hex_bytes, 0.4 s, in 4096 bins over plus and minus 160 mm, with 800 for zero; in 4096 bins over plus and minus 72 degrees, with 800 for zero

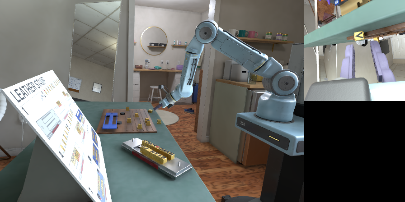R 44 278 1106, -74 62 26, -33 0 -95, 25. Base. Camera 312, 1 21 98, 100 -4 0

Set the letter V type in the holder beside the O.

7F67EA89B8177FF812A79800800800
